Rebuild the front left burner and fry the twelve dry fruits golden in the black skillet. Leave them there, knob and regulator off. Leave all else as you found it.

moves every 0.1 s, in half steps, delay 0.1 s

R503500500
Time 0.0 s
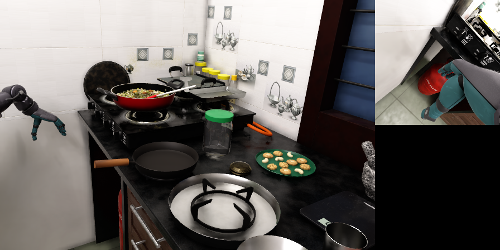C521 R354632552500600501576499565093t515490622i521603619m504605623r487605619l472601598e326588509

R503494500
R501486498
R500470500
R502456501
R504442501
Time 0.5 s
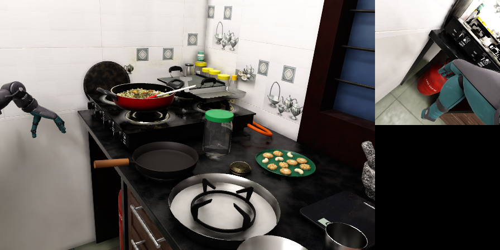C521 R354626552500600501576499565093t515490622i521603619m504605623r487605619l472601598e326584509

R504436501
R503434500
R501440498
R501452498
R501466498
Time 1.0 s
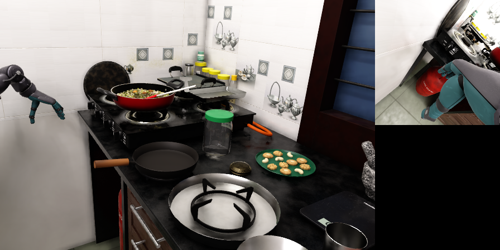C521 R354611552500600501576499565093t515490622i521603619m504605623r487605619l472601598e327570510

R501482498
hold
hold
R503500500
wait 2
R503500500
R506500500
